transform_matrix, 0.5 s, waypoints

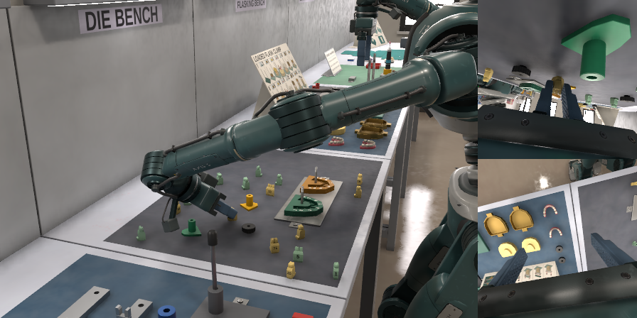R 298 -377 1140, 0 0 -100, 0 100 0, 110. L 484 255 890, -39 -67 -63, 86 -51 1, 17. Base. Camera 100 1180 1355, 34 -88 -33, -93 -36 -1
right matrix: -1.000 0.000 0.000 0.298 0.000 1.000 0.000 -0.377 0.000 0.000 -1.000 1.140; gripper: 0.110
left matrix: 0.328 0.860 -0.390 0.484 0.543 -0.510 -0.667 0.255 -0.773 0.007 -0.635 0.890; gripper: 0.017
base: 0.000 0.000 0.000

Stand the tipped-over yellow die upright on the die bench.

left matrix: 0.329 0.860 -0.390 0.484 0.543 -0.510 -0.667 0.256 -0.772 0.008 -0.635 0.885; gripper: 0.000
